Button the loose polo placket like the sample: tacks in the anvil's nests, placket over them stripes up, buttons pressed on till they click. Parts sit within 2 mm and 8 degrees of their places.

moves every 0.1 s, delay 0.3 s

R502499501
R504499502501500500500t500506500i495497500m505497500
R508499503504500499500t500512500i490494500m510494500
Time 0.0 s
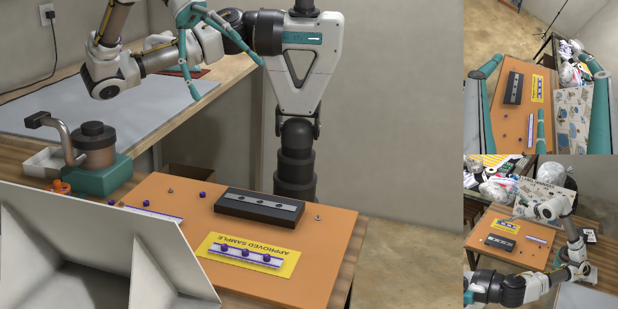C526 R500572507557558442434490426175t500404700i583548700m417548700e416599582

R516500505509501498500t500512500i490494500m510494500
R524502507515501498500t500511500i491495500m509495500
R532504509519502498500t500511500i490495500m510495500
R536505510523503498500t500511500i491495500m509495500
R539506510524505499500t500511500i491495500m509495500
R539508509525506500500t500511500i491494500m509494500
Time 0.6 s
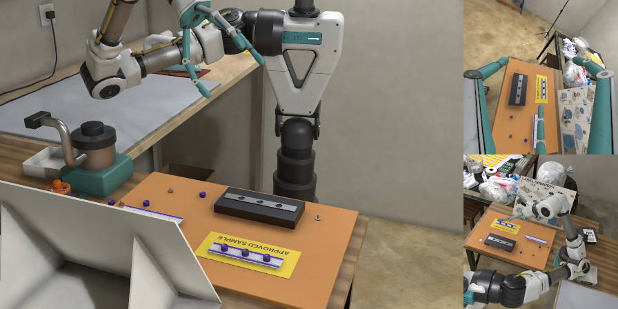C526 R503573509557562446433497425150t500419700i571541700m429541700e417597578

R539511507524508502500t500511500i491494500m509494500
R538513505524509503500t500511500i490494500m510494500
R537516502522510504500t500511500i490495500m510495500e523480470
R536518500522512505500t500511500i490495500m510495500e520476475
R535522497520513506500t500512500i490494500m510494500e520478477
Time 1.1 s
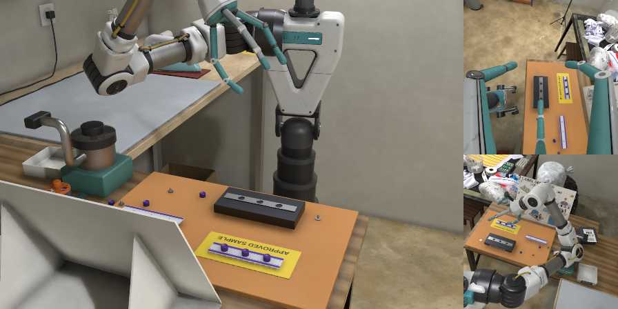C526 R519578513555577467428524435111t500439700i554531700m446531700e427587559

R534525495520515507500t500512500i490494500m510494500
R533529493518515508500t500512500i490494500m510494500e524485477
R532532491517517508500t500512500i489494500m511494500e523484480
R530535489516517509500t500512500i489494500m511494500e522485482
R528539487515518510500t500513500i489494500m511494500e524494481
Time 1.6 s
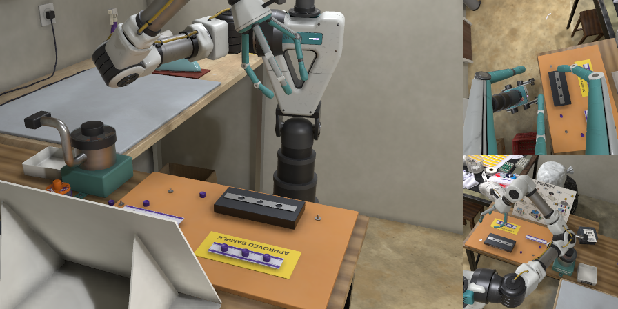C526 R532587513545588483416535458073t500459700i538522700m462522700e437579547

R525543484513519511500t500513500i489494500m511494500
R523547482512520512500t500513500i489493500m511493500
R521551481510520512500t500506500i489494500m511494500
R519554480508520513500t500504500i495497500m505497500
R516559479506520513500t500503499i497498499m503499499
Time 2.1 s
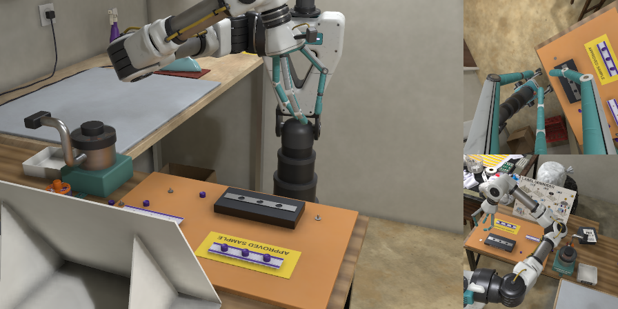C526 R542603508530595495405529487032t500480700i521512700m479512700e449575538

R514561478505520514500t500501500m501499500
R511559479503518513500i499499500
R509552482502516511500m501499500
R506540486500512509500
R504529490499509506500
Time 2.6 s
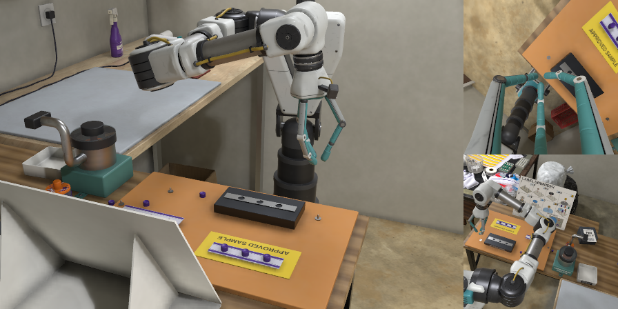C526 R547627500512599500402511517015t500486700i512507699m487507700e462580531

R502519494499505504500
R502512496499503502500
R502506498
R502502499499501501500
hold
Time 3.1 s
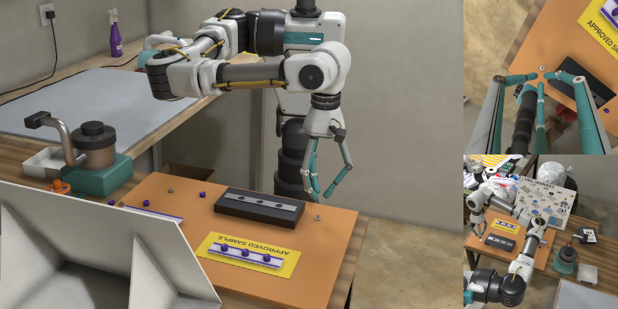C526 R548641495501600501405501531015t500486700i512507700m488507699e467583529

R501499501
hold
hold
hold
hold
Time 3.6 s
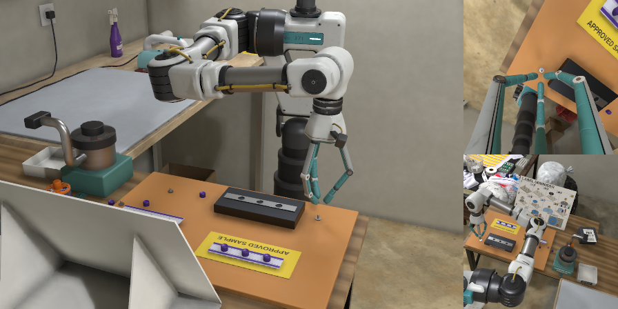C526 R548642494500600500405500532015t500486700i512507700m488507699e468583529

R502498501
R502498502
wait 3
R501500500
R501503498
R501507497
R501513495
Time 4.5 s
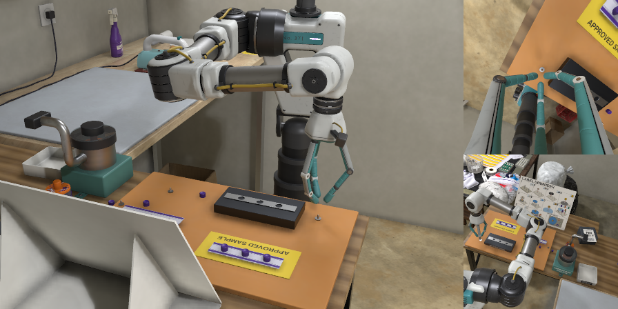C526 R549642494500600500405500532015t500486700i512507700m488507699e468583529

R500518495
R500521496
R500521498
R501517500500500500500
R501512501
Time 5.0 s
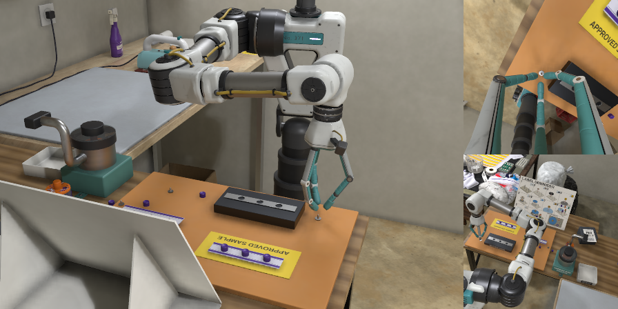C526 R548647493500600500405500532015t500486700i512507700m488507699e468585529

R501507501
hold
hold
hold
hold
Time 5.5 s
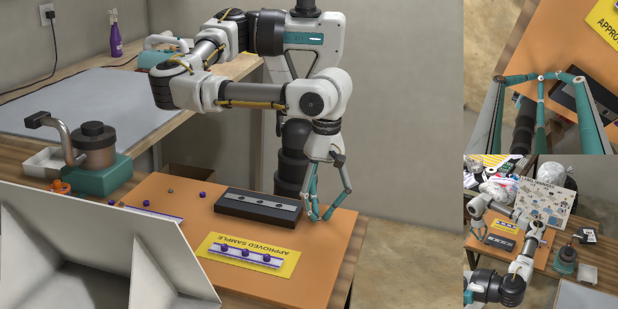C526 R548653492500600500405500532015t500486700i512507700m488507699e468588529

R501498501
R501497501t500501500
R501496501
hold
hold
Rt500499500
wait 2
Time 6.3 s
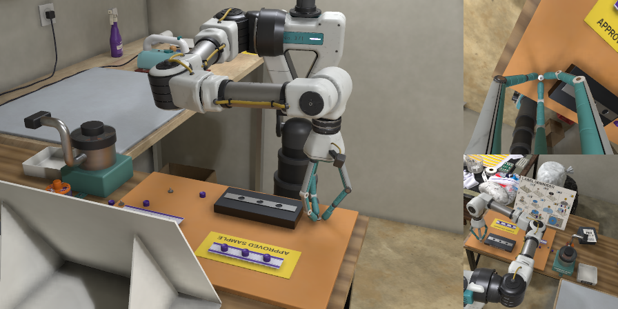C526 R548652492500600500405500532014t500487700i512507700m488507699e468588529

Rt500506500i495497500m504498500
Rt500506500
Rt500506500i495497500m504498500
Rt500506500i495497500m504497500
Ri495497500m504497500
Rt500502499i498499499m502499499
Rt500504498i495497497m505497497
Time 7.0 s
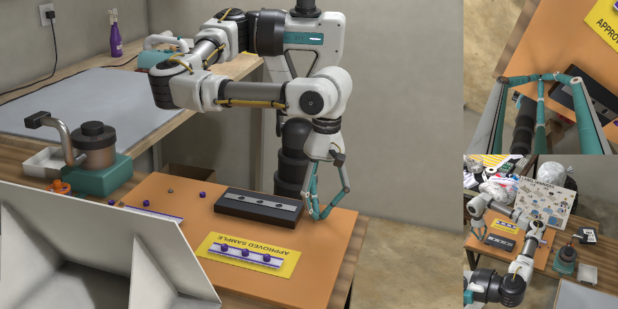C526 R548652492500600500405500532003t500493700i507504700m492505700e468588529

hold
hold
hold
R501492500
R500483500
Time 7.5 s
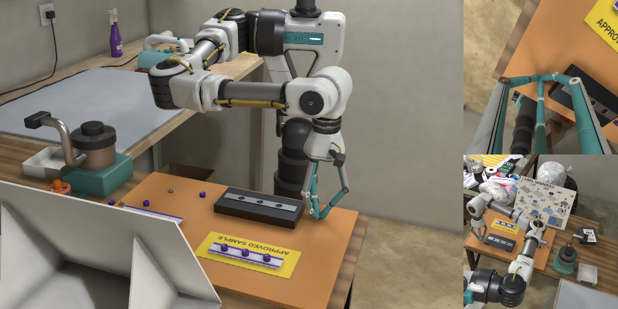C526 R548652492500600500405500532001t500494700i506503699m493504699e468588529

R495467501
R486458503
R468461506
R452472508
R447487509
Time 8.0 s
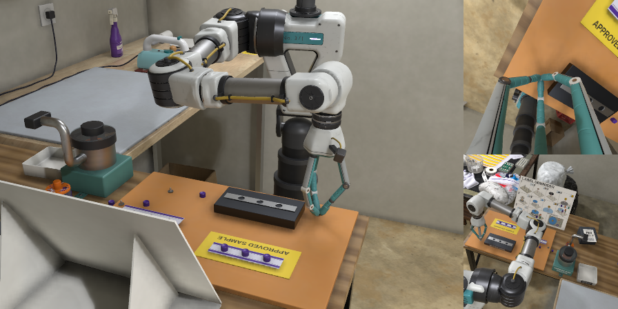C526 R547646492500600500405500532001t500494700i506503699m493504699e467584529

R452497508
R468505506
R483509504
R494510502
R499508501
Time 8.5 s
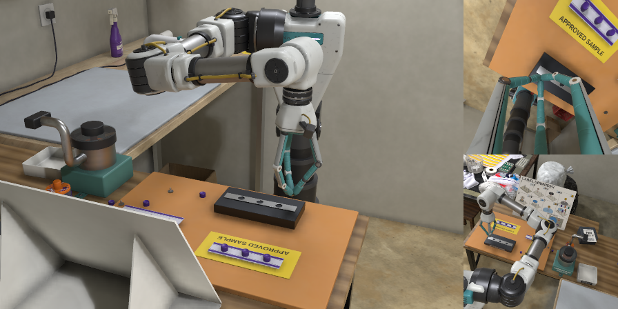C526 R531638495500600499405501532001t500494700i506503699m493504699e453581535

hold
hold
hold
hold
Ri495499498m504498498
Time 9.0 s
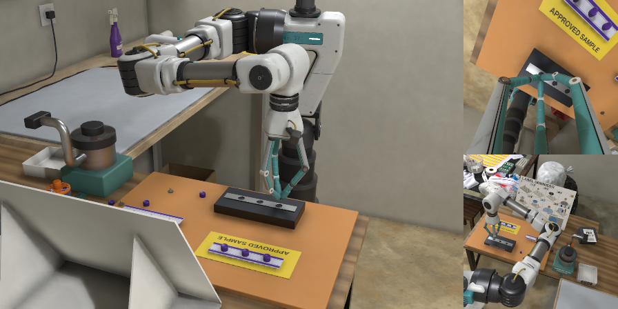C526 R526641496500600500405500532001t500494700i506503699m493504699e450583538

hold
hold
R502504500
R502508499
R502511499
R501510500
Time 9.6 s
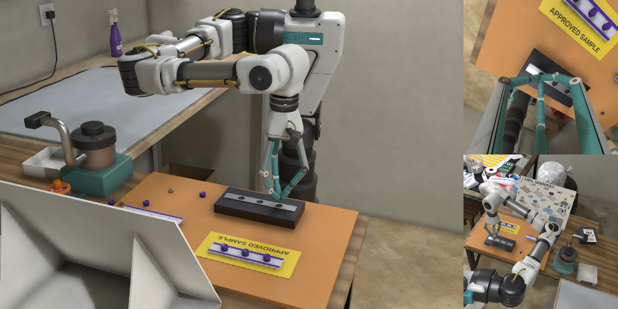C526 R526641496500600500405500532001t500495700i505504699m493505699e450583538

R501507501
hold
hold
Ri496497499m505498499
hold
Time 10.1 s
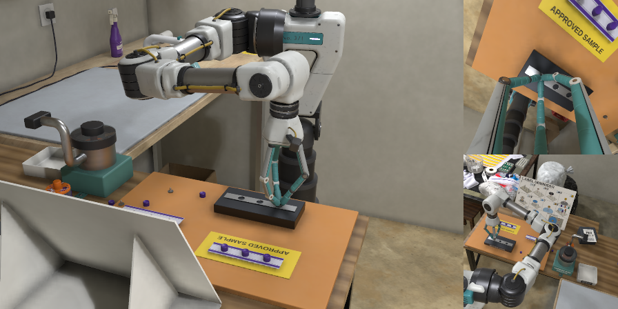C526 R527645495500600500405500532001t500495700i505504699m492505699e450585538

hold
Rt500502499i498499499m502499499
R501499500500499500500t500500499i500500499m500500499
R501499500500498500500t500499500i501501500m499500500
Rt500498500i501501500m498501500
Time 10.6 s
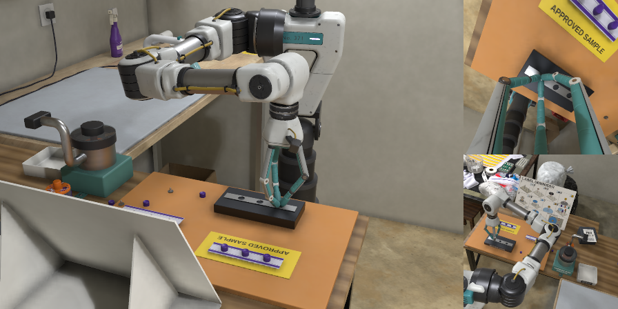C526 R527645495500600500405500532001t500495700i506504700m493505699e450585538

R502499501500498500500t500497500i502501500m498501500
R502498501500498500500t500497500i502502500m497501500
R501492501t500494500i504502500m496502500
R499484502m498501500
R488474507
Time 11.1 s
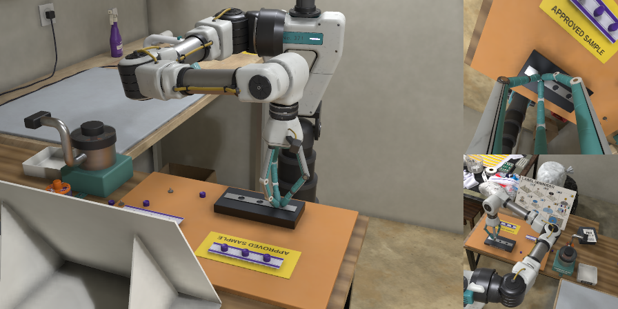C526 R526646495500600500405500530005t500492699i507505700m491506699e450585538

R474470513e476480515
R457474520e460477528
R444483526e451483539
R437492530500501500500
R435497531
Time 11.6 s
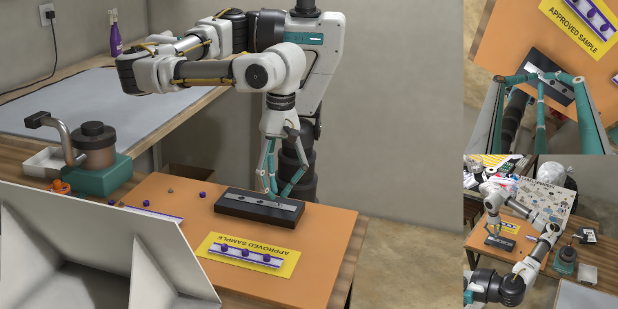C526 R522638497500600500404500529014t500486699i511507700m488507699e444579542

R435499531
R435499531501501501500
R434499531501501501500
R434499531
R435501531501501501500
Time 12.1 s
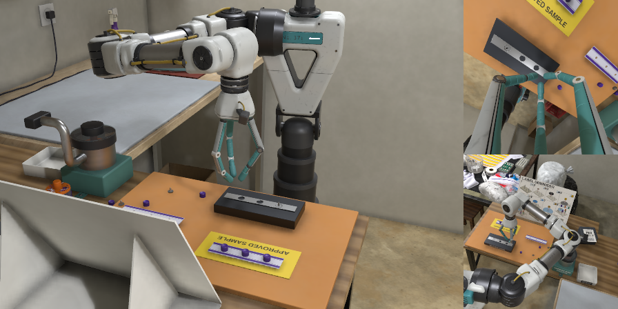C526 R496635509501600499405501530014t500486699i511507700m488507699e423578563

R439505529
R450513524500501500500
R463519518500501500500
R479521511
R490518506
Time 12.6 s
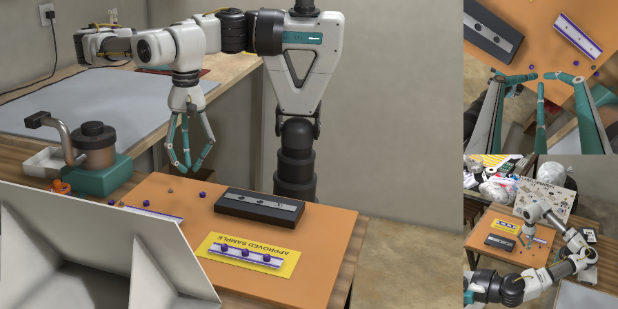C526 R472636520500600500405500531014t500486699i511507700m488507699e412579583

R498513502
R501509501
hold
hold
hold
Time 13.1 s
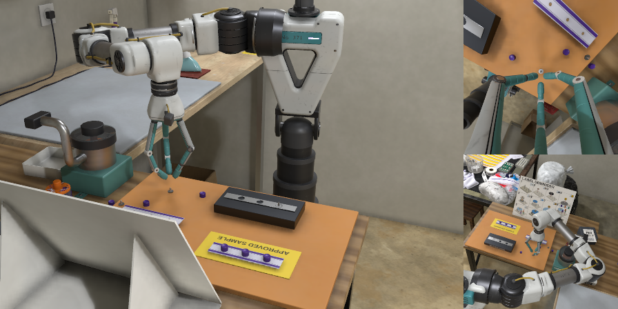C526 R462643525501600500405501532014t500486699i511507700m488507699e409581595

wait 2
R501503499
R501507497e500499500
R501513497
R501516497
R501516499
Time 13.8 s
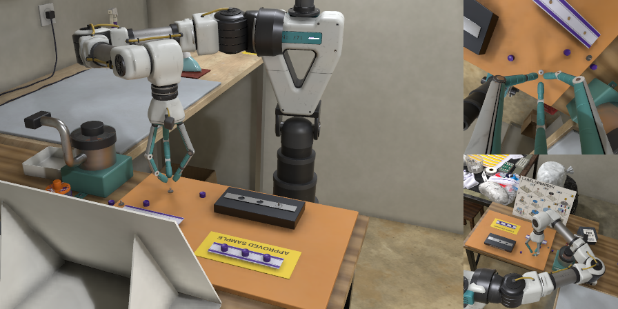C526 R462645525500600500405500532014t500486699i511507700m488507699e409581595

R502513500
hold
hold
hold
R501499501
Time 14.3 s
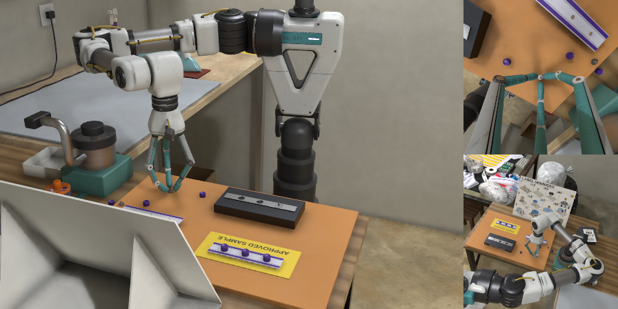C526 R463652524500600500405500532014t500486699i511507700m488507699e409582594

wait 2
Rt500505500i496497500m504498500
hold
Rt500505500i495497500m504498500
Rt500505500i495497500m504497500
Rt500505500i495497500m504497500
Rt500501500i499499500m500499500
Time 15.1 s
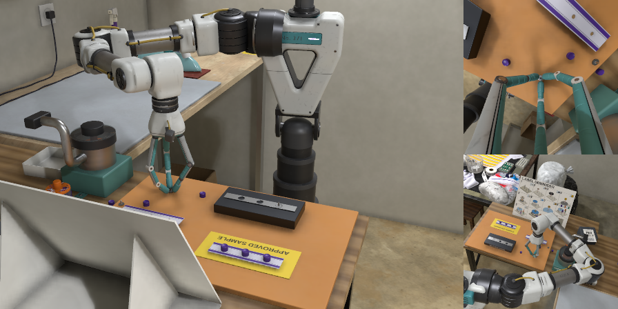C526 R462652524500600500405500532006t500491699i508504700m491505699e409583594

Rt500503498i495497497m505497497
hold
Rt500505499i494497498m506497498
hold
hold
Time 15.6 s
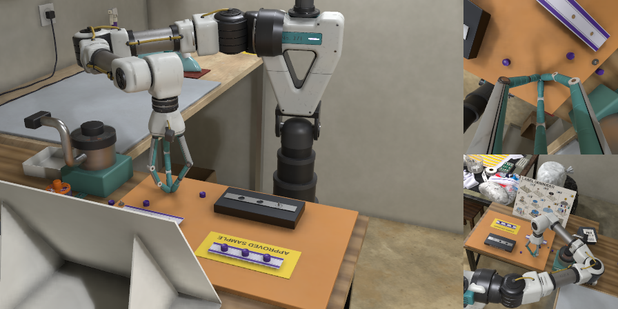C526 R462652524500600500405500532001t500493699i505503700m492504699e409583594

hold
hold
R501491501
R502482500
R508466498
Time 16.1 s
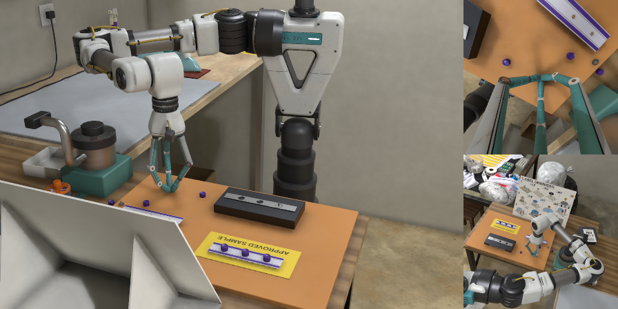C526 R463652524500600500405500532001t500494700i505503700m492505700e409583594

R516456494
R534458487
R549467479
R562481474e526494440
R568490471
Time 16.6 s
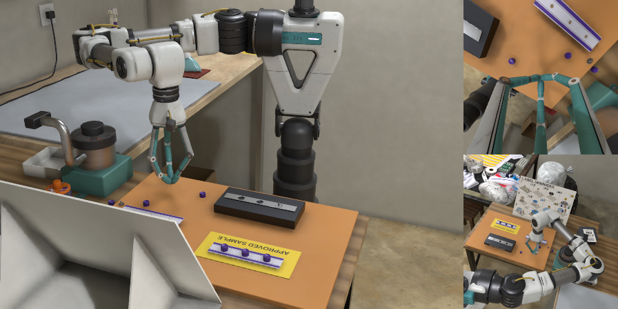C526 R465642523500600500405500532001t500494700i505503700m492505700e410580589

R570496471
R571499472
R570500472
R568501473
R560504476
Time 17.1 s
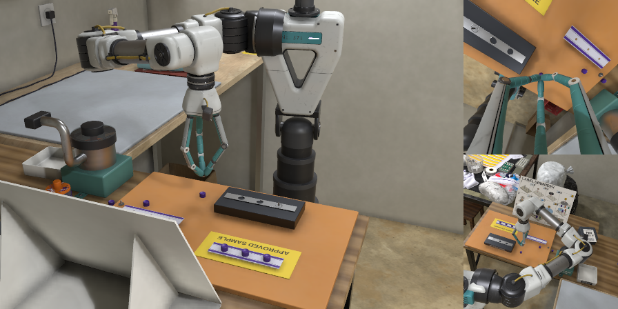C526 R486636513500600500405500532001t500494700i505503700m492505700e420578568

R549507480
R532511487
R518512494
R508511498
R503508500
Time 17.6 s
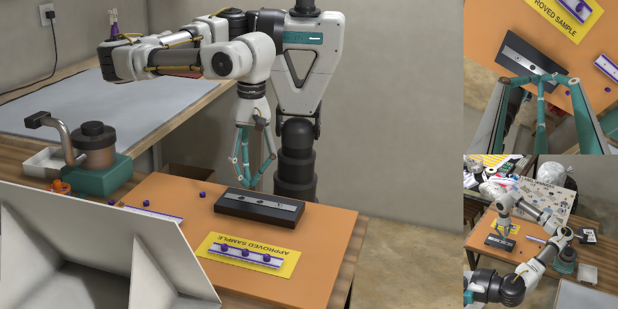C526 R513637501500600501405500532001t500494700i505503700m492505700e439579545

hold
R501502501i494497497m507498498
hold
hold
hold
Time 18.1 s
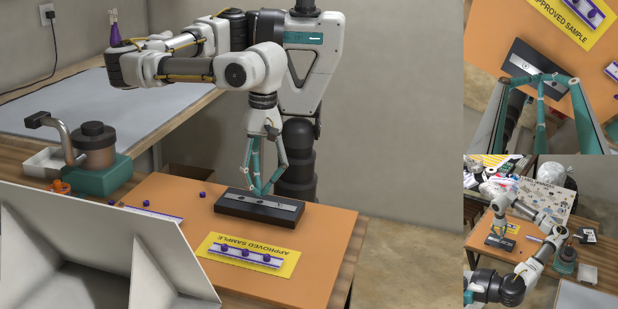C526 R516641499500600500405500532001t500494700i505503700m492505700e440581545

R502503501
R502507501i494498498m505496498
R502510501
R502510500
hold
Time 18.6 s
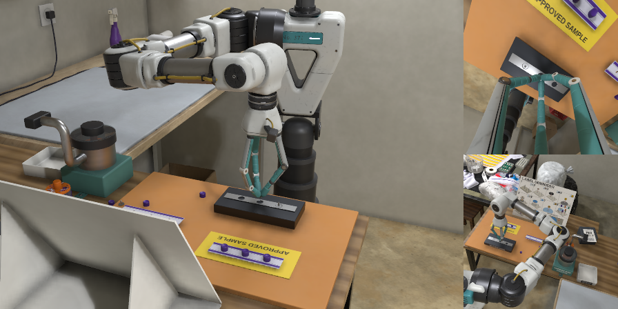C526 R516642500500600500405500532001t500495700i505503700m493506700e440581545

hold
hold
hold
R501500501
hold
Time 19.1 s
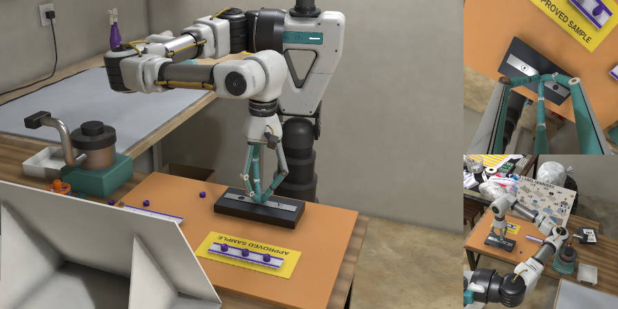C526 R516645499500600500405500532001t500495700i505503700m493505700e440583545

hold
hold
Rt500502499i496498499m504497498
R502499501500499501500t500501500i499499500m502499500
R502499501500498501500t500499500i501500500m499500500
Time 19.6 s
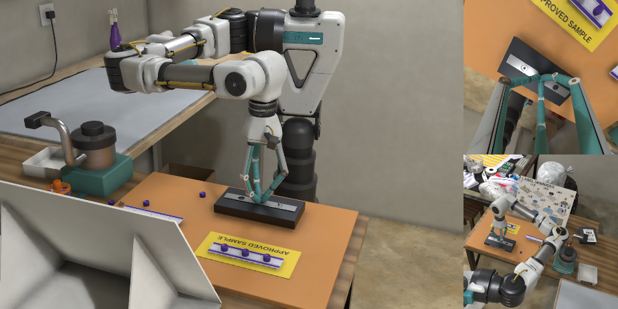C526 R516646499500600500405500532001t500495700i505503700m493505700e440583545

Rt500499500i501501500m499501500
R501499501500498500500t500498500i501501500m498501500
R501497501500498500500t500498500i502501500m498501500
R501491501t500494500i505503500m495503500
R499483501m497501499
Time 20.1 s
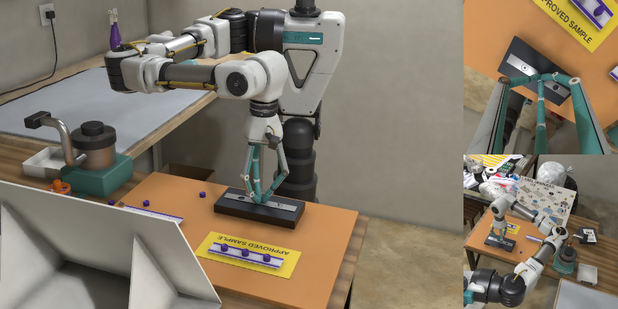C526 R516646500500600500405500530003t500493700i506504700m492506700e441583544

R488474502500499500500
R473469503
R454474505500499500500e468486528
R440482507500499500500m500499500
R432491507
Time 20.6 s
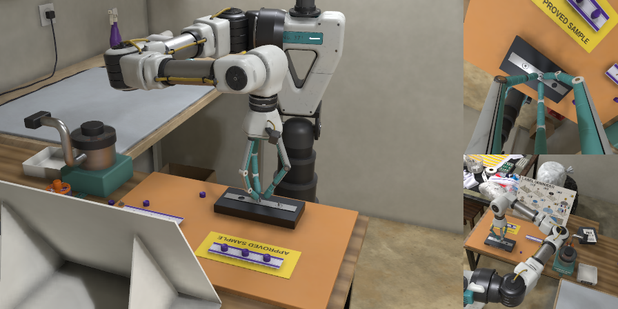C526 R514640500500600500404500529014t500487700i511507700m488508699e439580546

R429496508500499500500
R428498508
R428498508500498501500
R428498508
R428499508
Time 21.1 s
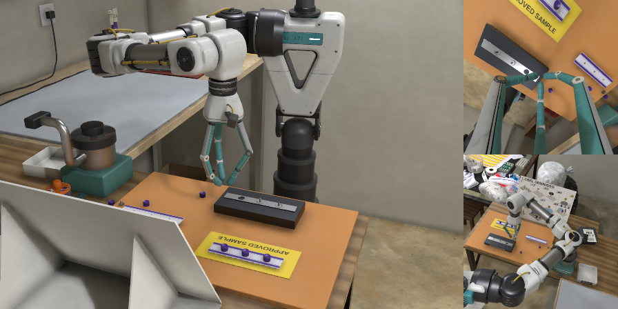C526 R490635502500600500404500527014t500487700i511507700m488507699e423577563

R428499509
R428499508500499500500
R430502508e484498539
R434506507500498501500e487499535
R446514507e491501527
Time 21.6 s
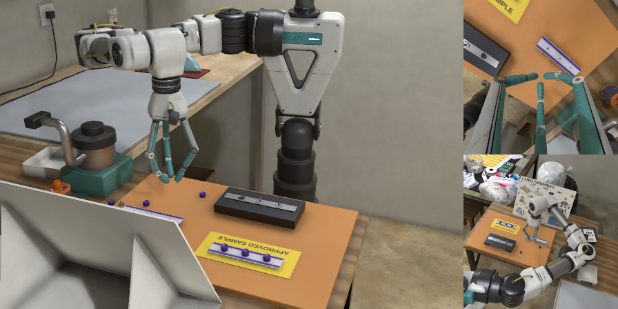C526 R463635505500600500403500526014t500487700i511507700m488507699e414578578

R461520505500499501500
R478522503
R490519502
R498514501
R500508501
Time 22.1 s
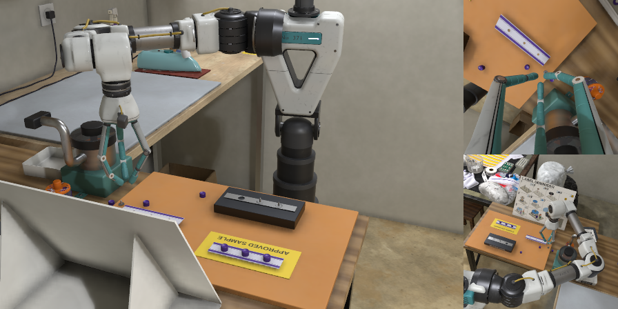C526 R437640509500600500403500524014t500487700i511507700m488507699e409578593

R501504501
hold
hold
hold
hold
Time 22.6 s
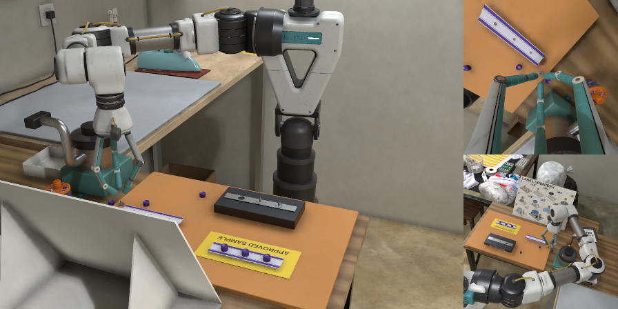C526 R435645509500600500403500524014t500487700i511507700m488507699e409580593

R502503501
R502508501
R501514501
R501516501
R501515501
R501511501
R501506501
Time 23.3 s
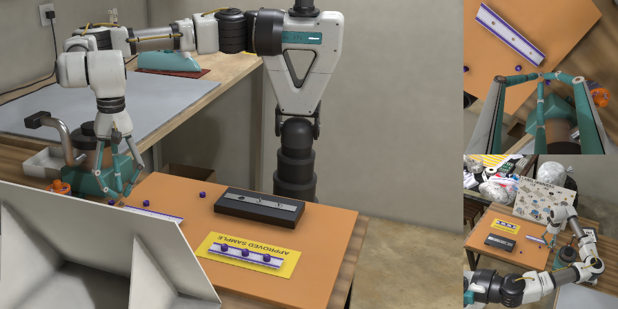C526 R435648509500600500403500524014t500487700i511507700m488507699e409581594

hold
hold
hold
hold
Rt500506499i495496499m504498500
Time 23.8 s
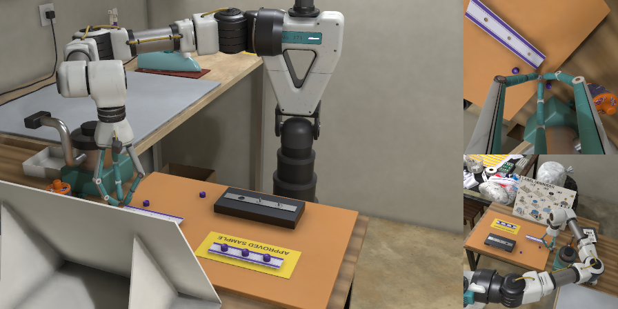C526 R435652509500600500403500524014t500487700i511507700m488507699e409582594

hold
Rt500506500i495497500
Rt500504500i496498500m504498500
Rt500505500i496498500
Rt500501500i498499499m501500500
Rt500503498i494497497m504498498
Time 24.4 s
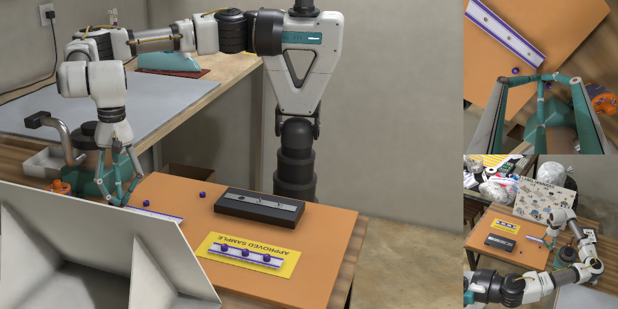C526 R435652509500600500403500524002t500494700i506504700m492505699e409582594

hold
Ri496497498
hold
hold
R502491501i496499498m504497498
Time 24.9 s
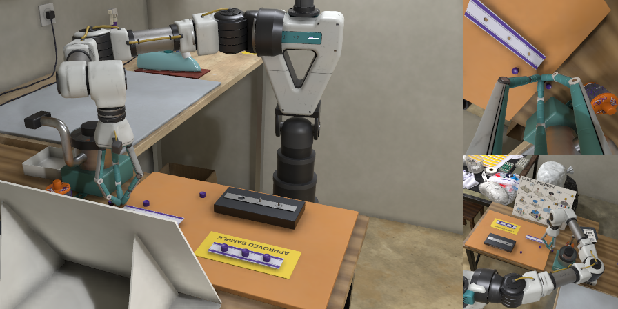C526 R435652509500600500403500524001t500495699i505503699m492505699e409582594

R503482501
R508466500
R517455500
R535456498
R553465498
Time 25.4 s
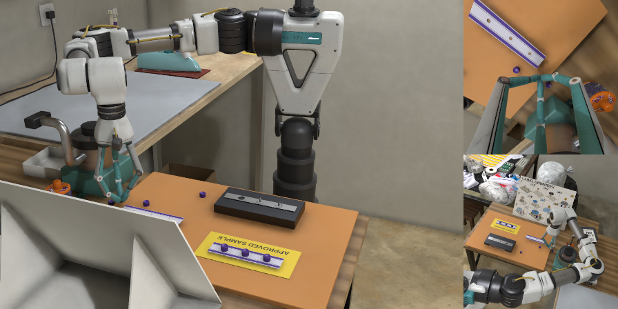C526 R435648509500600500403500524001t500495699i505503699m492504699e409581594

R568480497e510494470
R574489497
R576496498
R576498498
R577499498i497498499m505499498
